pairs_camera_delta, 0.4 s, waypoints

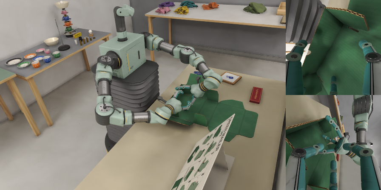R 230 25 1248, 58 -34 74, 60 -43 -67, 58, tips 0 -37 146, 32 19 146, -32 19 146. L 275 18 1378, -53 42 74, 79 -8 61, 142, tips 0 80 147, 71 -41 147, -74 -42 145. Base. Camera 878, -8 -81 -58

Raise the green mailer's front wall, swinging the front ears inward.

R: position x=+9 y=+12 z=+3 rotation rx=+0.1 ry=+0.0 rz=+0.0 grip=+5 thumb thumb_x=+0 thumb_y=-7 thumb_z=+0 index index_x=+0 index_y=+0 index_z=+0 middle middle_x=+0 middle_y=+0 middle_z=+0 | L: position x=-1 y=+5 z=+9 rotation rx=+1.0 ry=+0.0 rz=+1.1 thumb thumb_x=+0 thumb_y=+4 thumb_z=-1 index index_x=-1 index_y=+0 index_z=+0 middle middle_x=+5 middle_y=+6 middle_z=+3 | base forward=+0 left=+0 turn_left=+0.0
